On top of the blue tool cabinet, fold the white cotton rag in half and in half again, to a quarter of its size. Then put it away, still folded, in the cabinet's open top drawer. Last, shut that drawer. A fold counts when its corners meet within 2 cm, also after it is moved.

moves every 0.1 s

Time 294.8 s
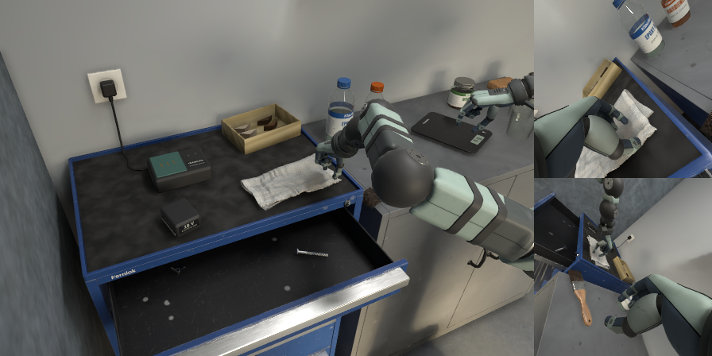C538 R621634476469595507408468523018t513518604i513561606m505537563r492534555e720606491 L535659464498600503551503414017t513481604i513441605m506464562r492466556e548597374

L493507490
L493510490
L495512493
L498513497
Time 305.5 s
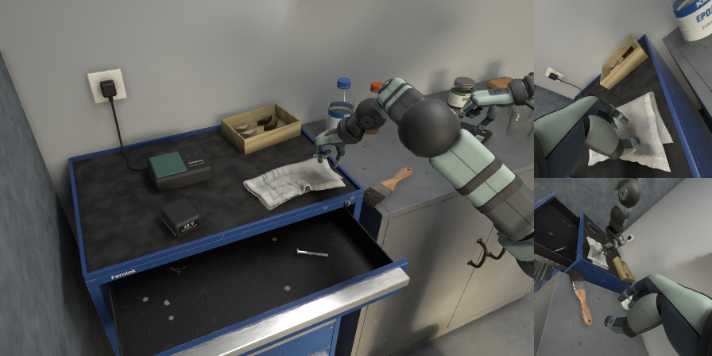C538 R621633476469595507408468523018t513518604i513561606m505537563r492534555e720607491 L534655467499600501580502441015t513480604i513441605m505463562r492466555e559584388

L508503490501518501500t501489498i501511498m500500499r500500498
L508505490500518501500t500499500i500501500m499500500r500499500
L508507490500518500500t500503501i499497501m500500501
L507510491501516500500m500500501r500500501
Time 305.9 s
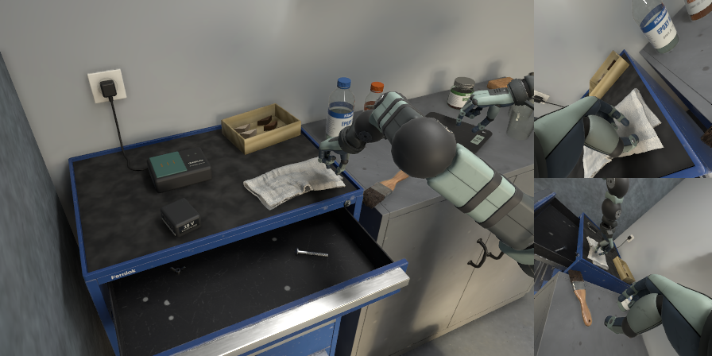C538 R621633476469595507408468523018t513518604i513561606m505537563r492534555e720607491 L537657463498600502562503421012t513478604i513443605m505463562r492466555e554586378

L507512491501514500500
L506514492500511500500t500501500i500499500
L505515494500508500500
L504514496500505500500
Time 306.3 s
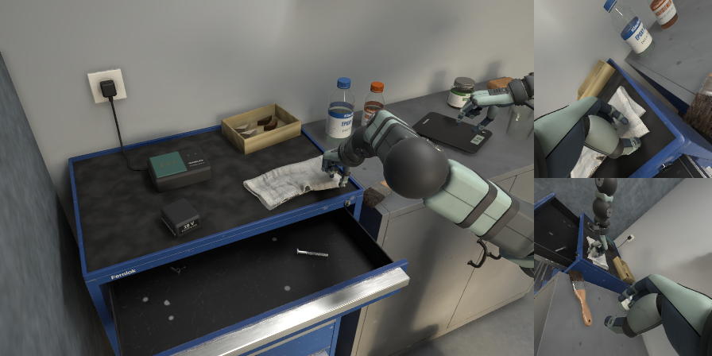C538 R621633476469595507408468523018t513518604i513561606m505537563r492534555e720607491 L539663460498600503547503412016t513481605i513441606m505463562r492466555e551591372

L503512498
L501507499
L501504498
hold
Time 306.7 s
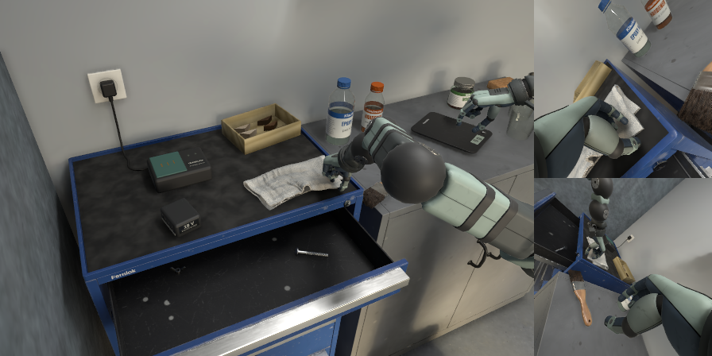C538 R621633476469595507408468523018t513518604i513561606m505537563r492534555e720607491 L540666460498600504545504411016t513481605i513441605m505463562r492466555e550592372

hold
L500503500t500498500i500502500
L499502501t500495500i500505500
L499502502t500495500i500505500
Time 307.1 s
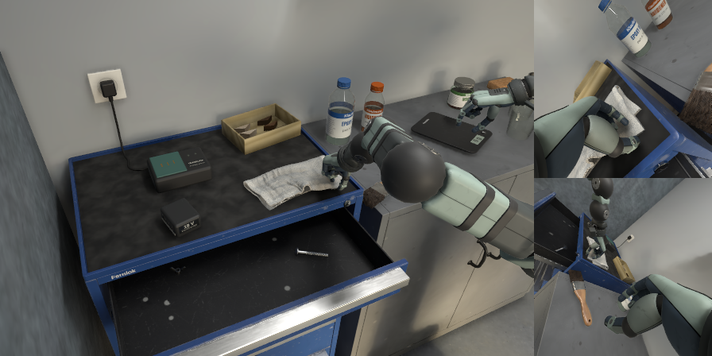C538 R621634476469595507408468523018t513518604i513561606m505537563r492534555e720607491 L539666461498600504545504411012t513478605i513444605m505463562r492466555e550592372

L499502501t500495500i500505500
L500502501t500496500i501504500
L500502501t500496500i501504500
L499502501t500495500i501504500
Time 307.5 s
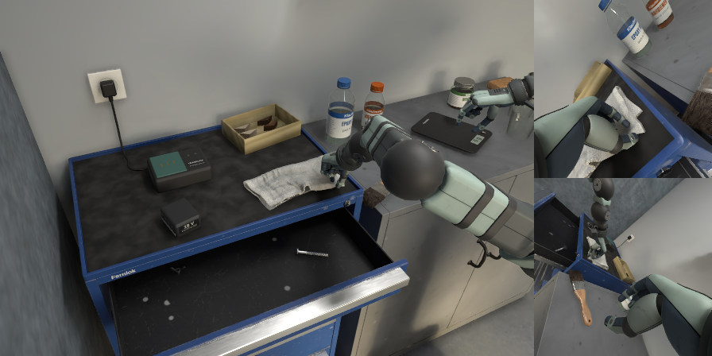C538 R621633476469595507408468523018t513518604i513561606m505537563r492534555e720607491 L539666462498600503545504411004t513473605i513449605m505463562r492466555e550592373

L499503502t500495500i500504500
L500503502t500495500i500504500
L500502501t500495500i500503501
Lt500495500i501503501
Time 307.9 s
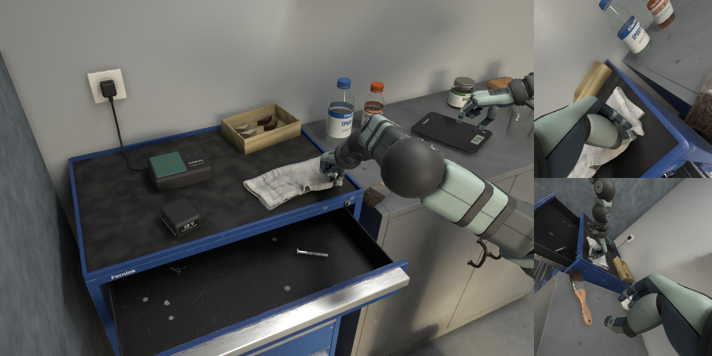C538 R621633476469595507408468523018t513518604i513561606m505537563r492534555e720607491 L538666463498600503545504411000t513469605i514454606m505463562r492466555e550592374

Lt500494500i501504500
Lt500492499i501506499
Lt500491499i500504499
Lt501483494i502515494m500500499r500500499
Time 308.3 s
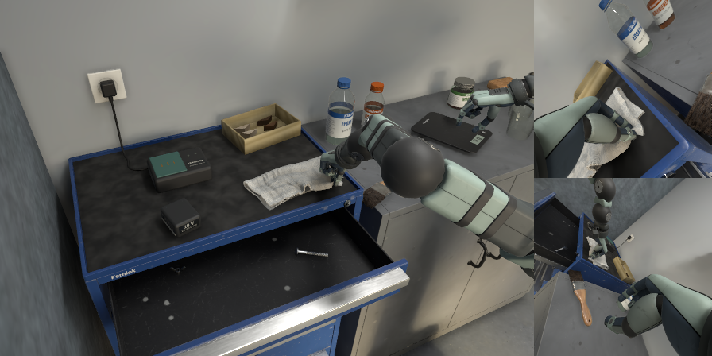C538 R621633476469595507408468523018t513518604i513561606m505537563r492534555e720607491 L538666463498600503545504411000t513468606i514455606m505463562r492466555e550592375

L500502500t503472487i505526487m500500497r500500497
L499496500t504463481i507534479
L498489501500500500500m500500497r500500498
L497484502m500500497r500500498
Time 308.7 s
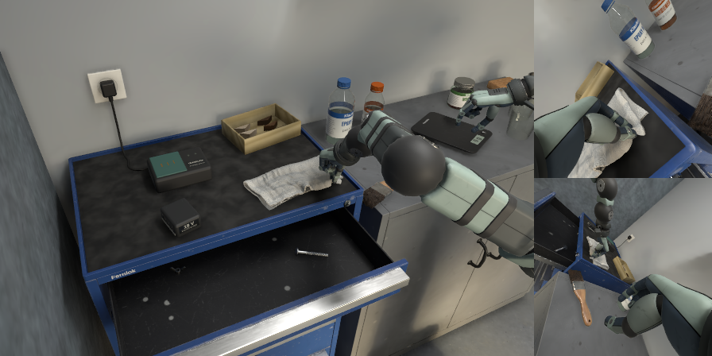C538 R621634476469595507408468523018t513518604i513561606m505537563r492534555e720607491 L537663464498600503545504411000t513467606i514455606m505463559r492466552e551591375

L497483503501500501500r500500498
L495482505502500501500m500500497r500500498e500499501
L494482506503500502500i507534479r500500498
L492483508504500502500m500500498r500500498
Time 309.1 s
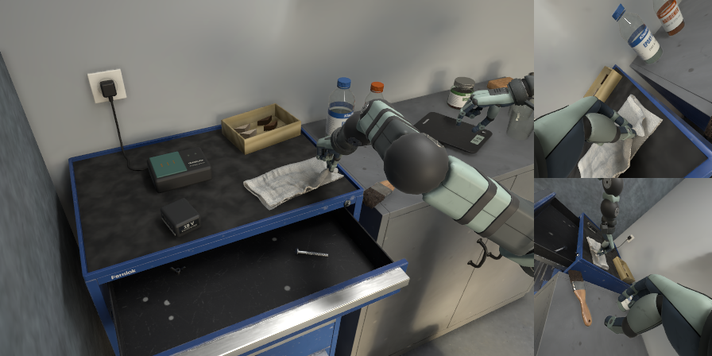C538 R621633476469595507408468523018t513518604i513561606m505537563r492534555e720607491 L535657466497600506545506411000t513466606i514455606m505463556r492466550e551590374

L490483510505500502500m500500498r500499498
L489484511504500502500m500500498
L489485511503500502500m500499498r500499499
L488487512502500501500r500499499
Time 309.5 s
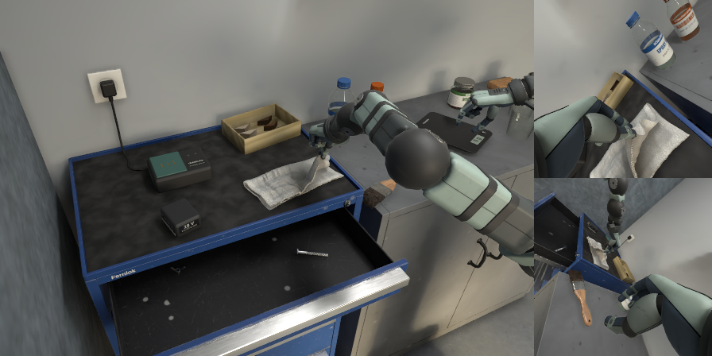C538 R621634476469595507408468523018t513518604i513561606m505537563r492534555e720607491 L529649471494599512545513412000t513466606i514455606m505463553r492465548e552588376

L487488513
L487490514
L487492514501500501500
L488494514
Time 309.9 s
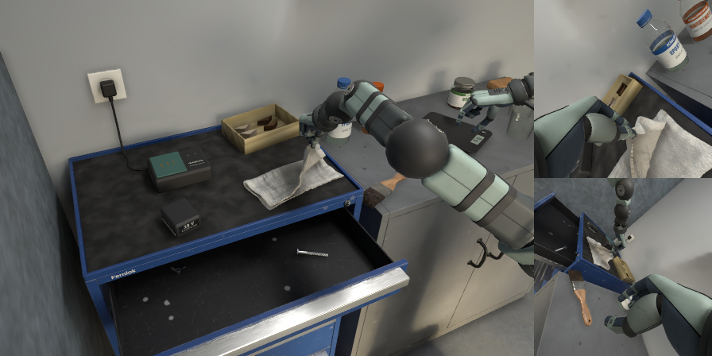C538 R621634476469595507408468523018t513518604i513561606m505537563r492534555e720607491 L523646478494599512545514412000t513466606i514455606m505462553r492464547e554588382

L489496513
L489498514
L490499513
L495499508
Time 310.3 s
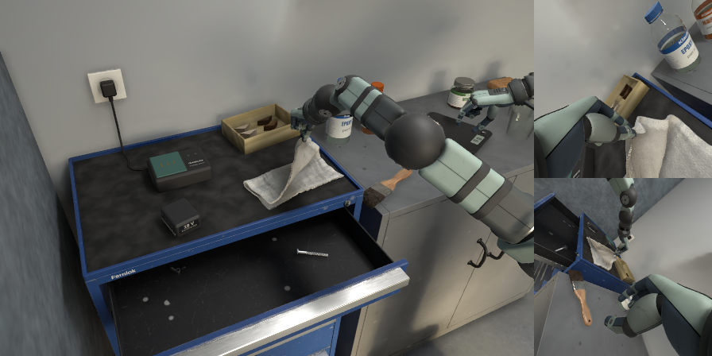C538 R621634476469595507408468523018t513518604i513561606m505537563r492534555e720607491 L518645484494599512545514412000t513466606i514455606m505462553r492464547e555589389

hold
hold
L501499498
hold
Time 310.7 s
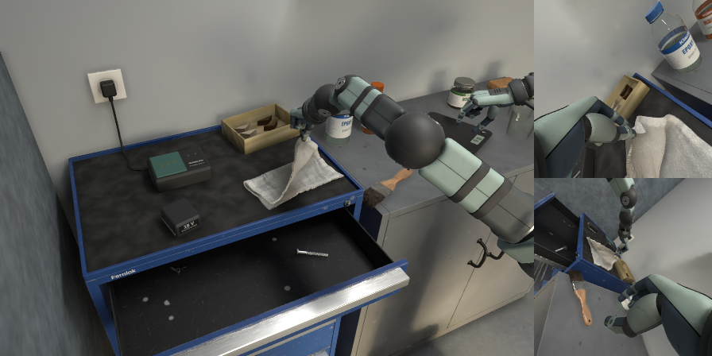C538 R621633476469595507408468523018t513518604i513561606m505537563r492534555e720607491 L518645484493599513545514412000t513466606i514455606m505462553r492464547e555589390

hold
L500505503501500501500
L500511506503500501500
L500514507503500501500
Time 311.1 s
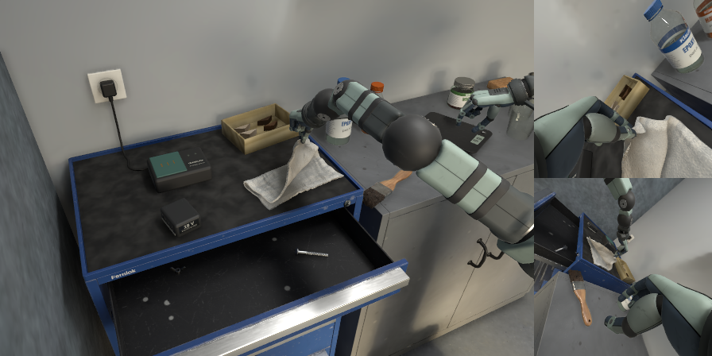C538 R621634476469595507408468523018t513518604i513561606m505537563r492534555e720607491 L518649486493599515545517412000t513466606i514455606m505462553r492464547e555591391

L500514506503500502500
L503513504503500502500
L505512501502500501500
L508511500
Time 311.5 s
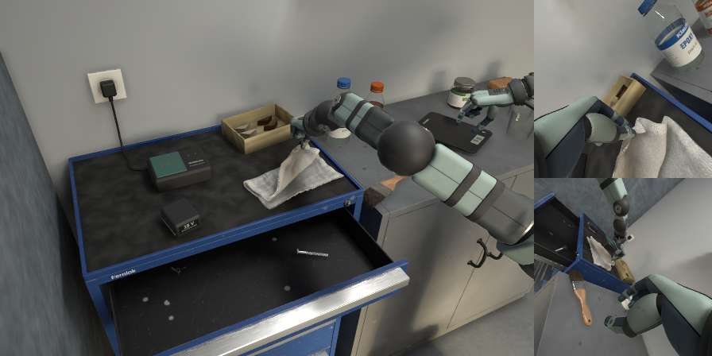C538 R621634476469595507408468523018t513518604i513561606m505537563r492534555e720607491 L519654488491598518545520413000t513466606i514455606m505462553r492464547e553594391

L510510498
L512509496
L512507494
L512504491
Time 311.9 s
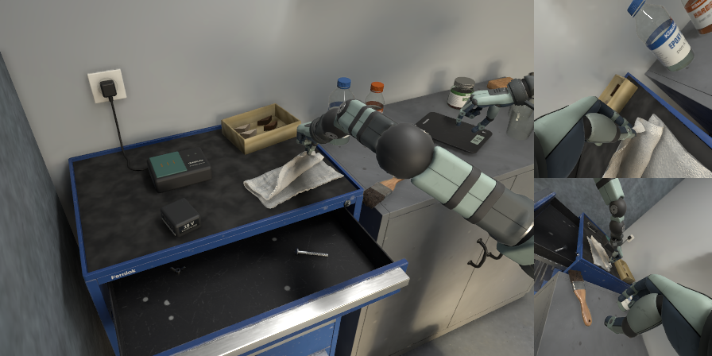C538 R621634476469595507408468523018t513518604i513561606m505537563r492534555e720607491 L523658486490598518544521413000t513466606i514455606m505462553r492464547e553594390

L513503489
L514503489
L513502489e497502492
L512502489
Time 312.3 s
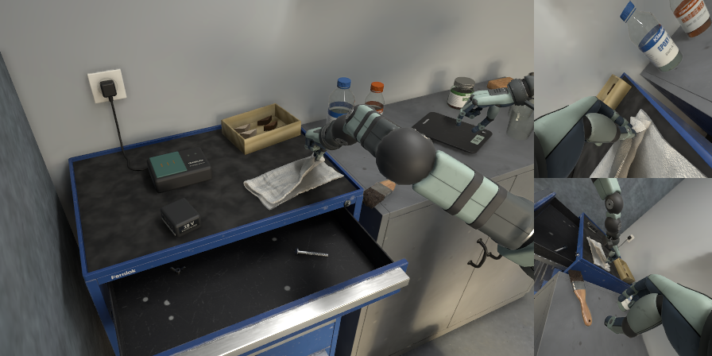C538 R621634476469595507408468523018t513518604i513561606m505537563r492534555e720607491 L528660482490598518544521413000t513466606i514455606m505462553r492464547e551594385

L511502489499500499500
L511501489498500499500
L510501490498500499500
L508501490498500499500
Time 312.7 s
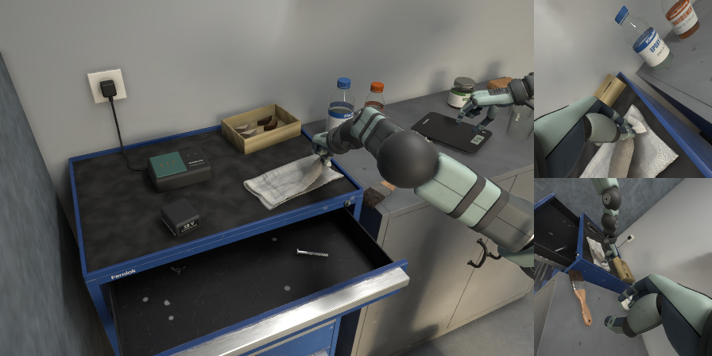C538 R621633476469595507408468523018t513518604i513561606m505537563r492534555e720607491 L533661478492598516545518412000t513466606i514455606m505462553r492464547e551593382

L508501490498500499500
L508501490497500499500
L508501490497500499500
L506500494
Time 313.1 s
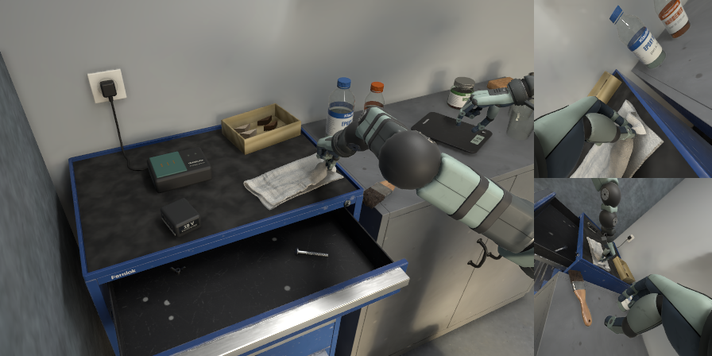C538 R621634476469595507408468523018t513518604i513561606m505537563r492534555e720607491 L536661474493599512545514412000t513466606i514455606m505462553r492464547e551592380

L503499497
hold
hold
L502502499496500498500
L503504498492500496500
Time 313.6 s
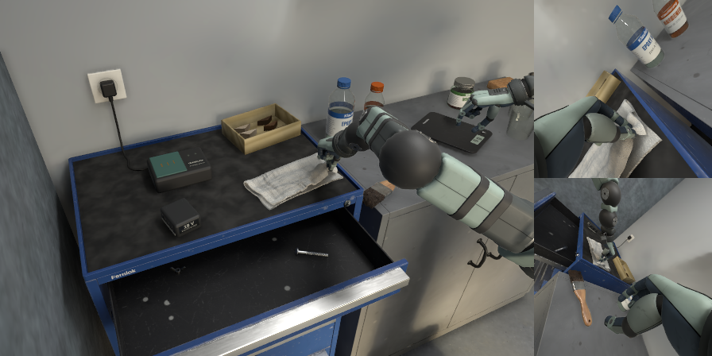C538 R621633476469595507408468523018t513518604i513561606m505537563r492534555e720607491 L536662473495599510545511411000t513466606i514455606m505462553r492464547e551592380

L503503499494500497500
hold
hold
hold
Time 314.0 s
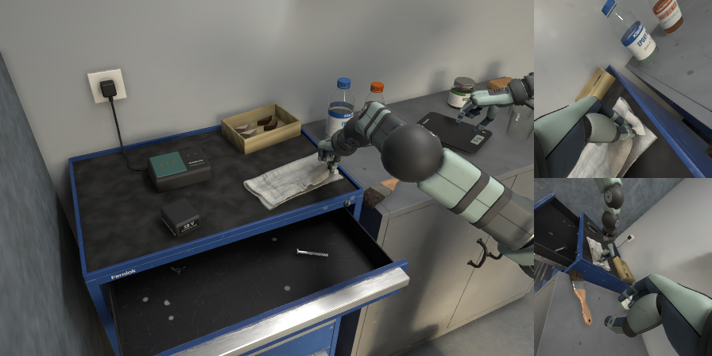C538 R621634476469595507408468523018t513518604i513561606m505537563r492534555e720607491 L537663473497600505545505411000t513466606i514455606m505462553r492464547e552591383

hold
L502499498i507533480
L503499497t502476490i504522489m500500502r500500501
L503499496t500501498i500499498m500500505r500501504
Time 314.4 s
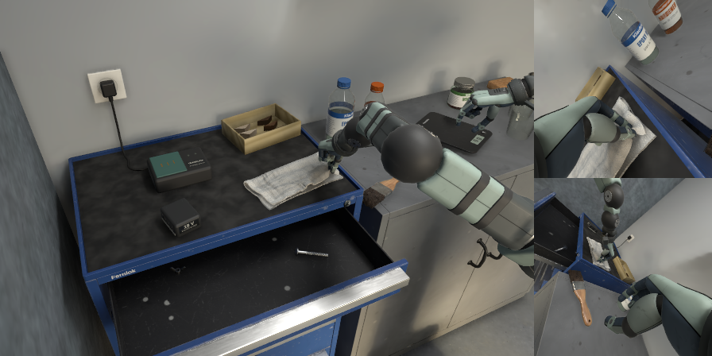C538 R621634476469595507408468523018t513518604i513561606m505537563r492534555e720607491 L538663472497600505545505411000t513466606i514455606m505462553r492464547e552591382

L502499496t501513499i499482500m500501508r500500506
L502499496t500521499i499478499r500501505
L503499496t500521499i499481499m500500504r500501504
L503499496t499511499i499492499r500501503
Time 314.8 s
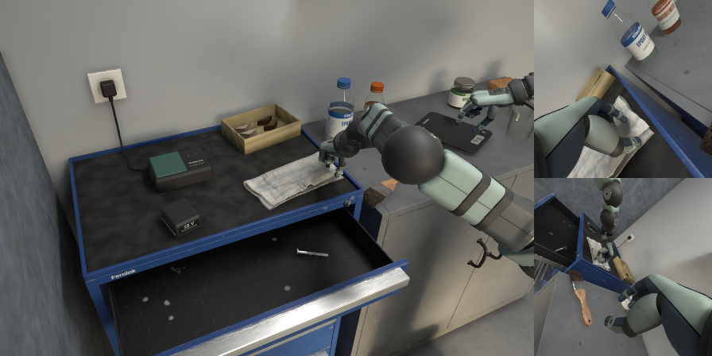C538 R621633476469595507408468523018t513518604i513561606m505537563r492534555e720607491 L538663471497600505545505411022t513484605i513435605m505463561r492466554e552591381

L503498496i500499500m500500501
L502498496
L502499496
L503499496
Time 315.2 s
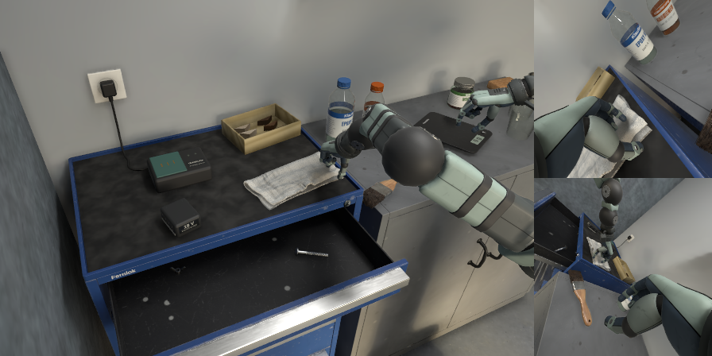C538 R621634476469595507408468523018t513518604i513561606m505537563r492534555e720607491 L539662470497600505545506411027t513488604i513434605m505463562r492466556e552590380

L503498497500499500500
L502492498500495500500
L501485499500490500500
L500483499500488500500
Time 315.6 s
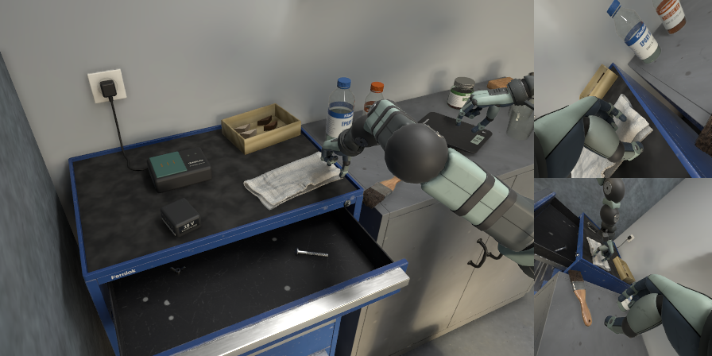C538 R621634476469595507408468523018t513518604i513561606m505537563r492534555e720607491 L539659469497600505552505415027t512488604i513434605m505463562r492466556e553588380

L498485499500487500500
L496489498500485501500e506494511
L494492497500484501500
L493494497500484500500
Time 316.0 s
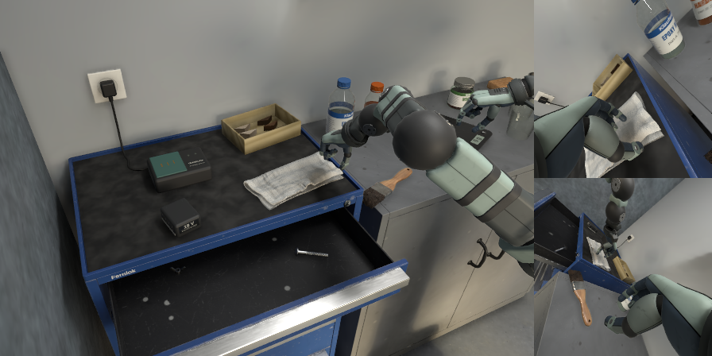C538 R621633476469595507408468523018t513518604i513561606m505537563r492534555e720607491 L538654468496600504569506428027t512488604i513434605m505463562r492466556e556585384

L492495497500484500500
L492495497500484501500
L493495496499484501500
L493494496499483500500
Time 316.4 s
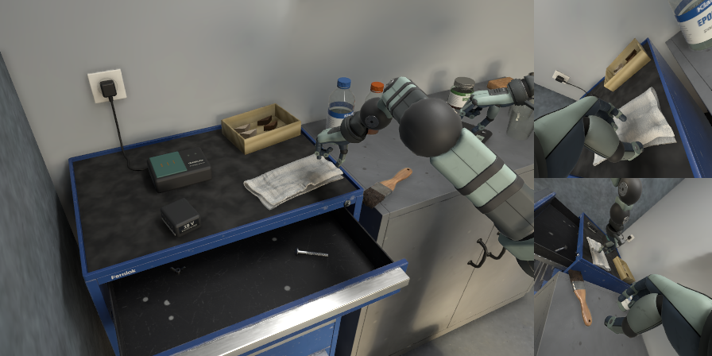C538 R621634476469595507408468523018t513518604i513561606m505537563r492534555e720607491 L534652467495600503584506446027t512488604i513434605m505463562r492466556e560582389

L492494497500484500500
L492495497500484501500
L493495497500485501500
L496497498500490500500
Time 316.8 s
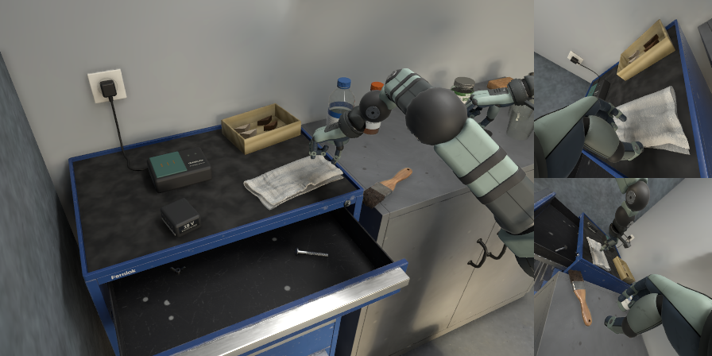C538 R621634476469595507408468523018t513518604i513561606m505537563r492534555e720607491 L530650466494600501595506468027t512488604i513434605m505463562r492466556e564581396

hold
L500499498
hold
hold
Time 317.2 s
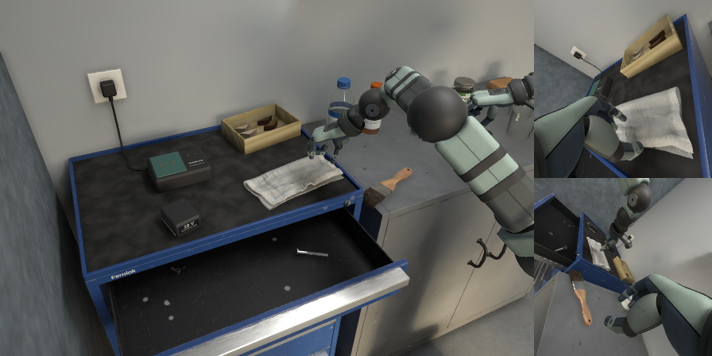C538 R621633476469595507408468523018t513518604i513561606m505537563r492534555e720607491 L530650466494600501596506471027t512488604i513434605m505463562r492466556e565582397

hold
L493500494500493501500t500496500i500503500e507498507
L484501488500485501500t500494500i500505500e511497511
L481500486500481500500e511499514
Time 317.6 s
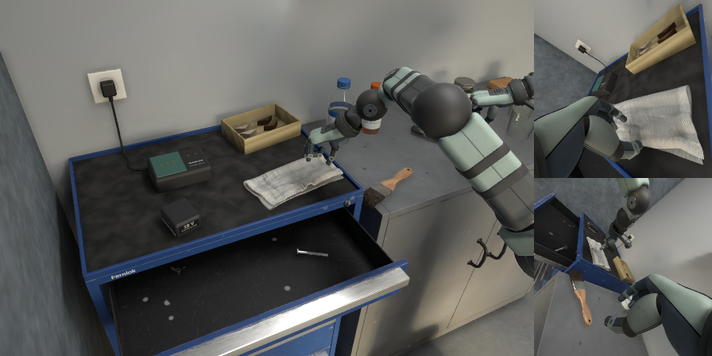C538 R621634476469595507408468523018t513518604i513561606m505537563r492534555e720607491 L527651464494600501598506481022t513485604i513437605m505463562r492466556e567581398

L481500486500481500500t500499500i500501500e510501515
L480500486500481501500t501492499i501508499m500500499r500500499e509503516
L480500485500482501500t500501500i500501500m500500501r499500500e508505517
L480500485500482500500t500499500i500502500m500500501r499500500e508508517
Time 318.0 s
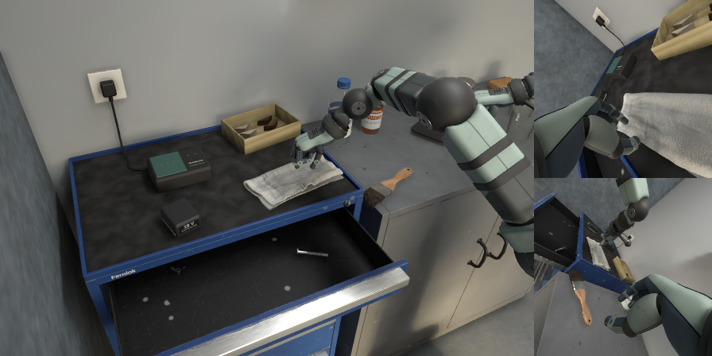C538 R621633476469595507408468523018t513518604i513561606m505537563r492534555e720607491 L518651458493600499599507510014t513479604i513442605m505463562r492466555e571581404

L481501486500482500500t501491498i501509498m500500499r500500499e508510519
L481503486500482501500t500501500i500499500m499500500r501500500e506513519
L480504486500484501500t499502501i499497501m500500501e503515517
L479508485500486500500t499505501m500500501r500500501e501517515
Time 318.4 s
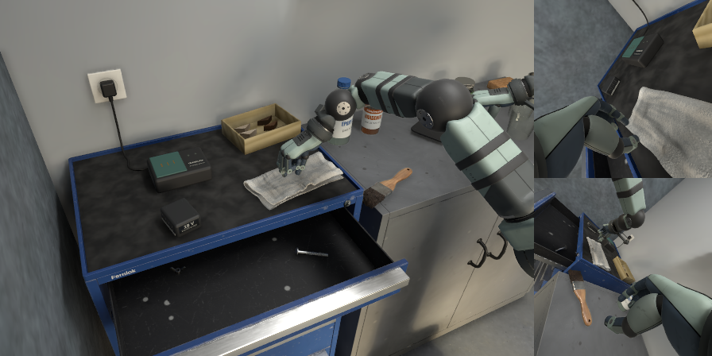C538 R621634476469595507408468523018t513518604i513561606m505537563r492534555e720607491 L509652452494600497593507535014t513479604i513442605m505463562r492466555e573586411

L479511485500488500500e498520513
L478514484500490501500e493523511
L479514485500491501500
L488508490500494500500
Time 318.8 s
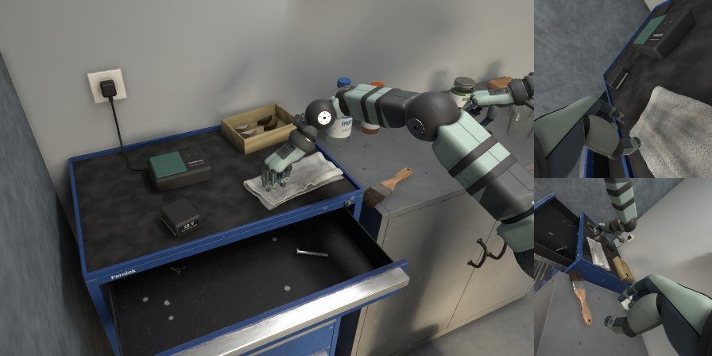C538 R621634476469595507408468523018t513518604i513561606m505537563r492534555e720607491 L499658446494600496586507550017t513481604i513440606m505463563r492466556e570594415

L497502496
L501499498
hold
hold
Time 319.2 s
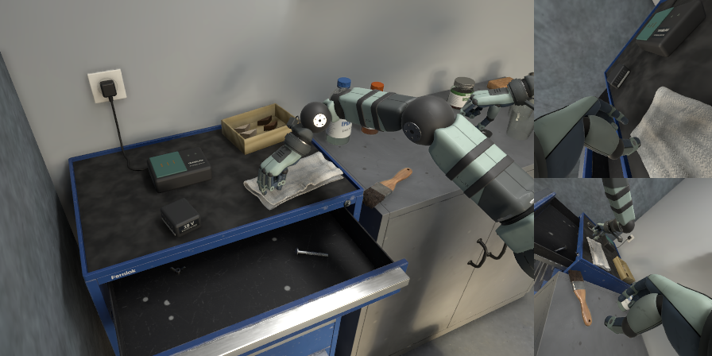C538 R621633476469595507408468523018t513518604i513561606m505537563r492534555e720607491 L498659445494600496585507551017t513481604i513440606m505463563r492466556e570595416

hold
L501508499499500502500
L500515499498500504500
L500516499498500504500
